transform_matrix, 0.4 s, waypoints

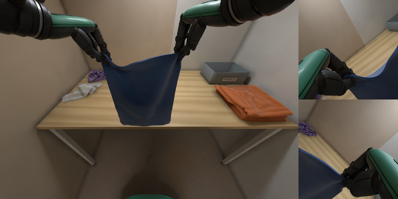R 448 -89 416, 36 13 -92, 87 32 38, 0, tips 16 43 123, 23 52 126, 5 47 125, -13 47 122, -28 49 109. L 451 136 398, 32 -25 -91, -89 26 -38, 0, tips 17 -42 125, 23 -54 127, 6 -50 126, -13 -47 122, -28 -49 110. Base. Head 0 34. Camera 141 0 507, 75 0 -66, 0 -100 0
right matrix: -0.345 0.868 0.358 0.448 0.939 0.318 0.133 -0.089 0.001 0.382 -0.924 0.416; gripper: 0.000; thumb: 0.016 0.043 0.123; index: 0.023 0.052 0.126; middle: 0.005 0.047 0.125; ring: -0.013 0.047 0.122; little: -0.028 0.049 0.109
left matrix: -0.332 -0.888 0.319 0.451 -0.933 0.259 -0.251 0.136 0.140 -0.380 -0.914 0.398; gripper: 0.000; thumb: 0.017 -0.042 0.125; index: 0.023 -0.054 0.127; middle: 0.006 -0.050 0.126; ring: -0.013 -0.047 0.122; little: -0.028 -0.049 0.110
base: 0.000 0.000 0.000
head: 0.001 0.602

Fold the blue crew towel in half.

right matrix: -0.345 0.870 0.353 0.447 0.939 0.320 0.128 -0.089 -0.001 0.376 -0.927 0.417; thumb: 0.022 0.081 0.099; index: 0.018 0.024 0.112; middle: 0.005 0.036 0.118; little: -0.028 0.050 0.109
left matrix: -0.332 -0.888 0.318 0.449 -0.933 0.259 -0.251 0.136 0.140 -0.380 -0.914 0.399; thumb: 0.022 -0.085 0.098; index: 0.018 -0.024 0.112; middle: 0.006 -0.037 0.118; little: -0.028 -0.050 0.110
head: 0.001 0.600
